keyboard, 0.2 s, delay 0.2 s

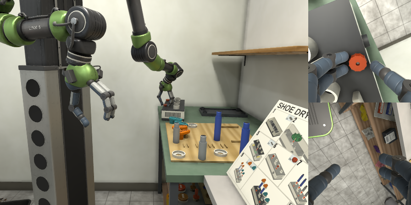R -149 157 546, 35 93 -12, 88 -37 -31, 60, tips 0 -39 145, 12 38 146, -12 38 146. L 80 301 1405, 1 100 0, -85 1 53, 33, tips 0 25 145, 12 -25 146, -12 -25 147. Base. Camera 396, 0 21 98, 100 -1 0

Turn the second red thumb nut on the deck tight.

L> f1 s1 q22
